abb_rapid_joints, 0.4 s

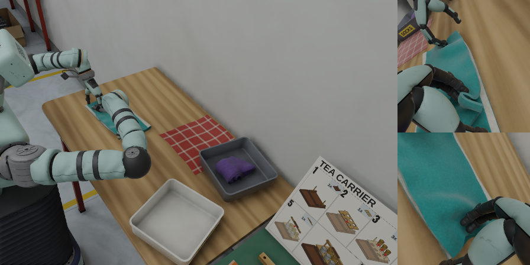R joints 102 68 -70 122 105 -90 82, 503 -118 848, -22 -10 -97, 89 40 -24, 53, tips 13 8 104, 17 74 105, 3 73 105. L joints 71 56 -32 117 118 -96 28, 485 97 849, -12 1 -99, -32 95 5, 50, tips 13 -8 104, 18 -71 106, 3 -70 105. Torso joints 100. Base. Camera 50 -988 1784, 51 52 -68, 77 -63 10
T_ROB_R: MoveAbsJ [102.3,67.8,-70.5,122.1,105.2,-89.5,82.3], vmax, fine, tool0;
T_ROB_R: g_MoveTo 53.0;
T_ROB_R: Set_thumb [12.7,7.7,104.2];
T_ROB_R: Set_index [17.1,73.7,104.5];
T_ROB_R: Set_middle [3.2,72.8,104.8];
T_ROB_L: MoveAbsJ [71.2,56.1,-32.4,116.9,118.5,-96.2,28.3], vmax, fine, tool0;
T_ROB_L: g_MoveTo 50.4;
T_ROB_L: Set_thumb [12.8,-7.7,104.2];
T_ROB_L: Set_index [18.0,-71.1,105.6];
T_ROB_L: Set_middle [3.3,-70.5,105.0];
Set_torso [100.1];
Set_base [0.0,0.0,0.0];

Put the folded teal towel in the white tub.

T_ROB_R: MoveAbsJ [105.2,67.7,-68.6,120.5,110.0,-90.7,78.1], vmax, fine, tool0;
T_ROB_R: g_MoveTo 50.9;
T_ROB_R: Set_thumb [12.8,7.8,104.2];
T_ROB_R: Set_index [18.1,71.7,105.5];
T_ROB_R: Set_middle [3.4,70.7,105.1];
T_ROB_L: MoveAbsJ [76.5,58.6,-32.0,115.5,124.3,-98.0,29.7], vmax, fine, tool0;
T_ROB_L: g_MoveTo 50.5;
T_ROB_L: Set_thumb [12.8,-7.8,104.2];
T_ROB_L: Set_index [18.0,-71.5,104.8];
T_ROB_L: Set_middle [3.1,-70.9,104.9];
Set_base [0.2,0.0,0.0];
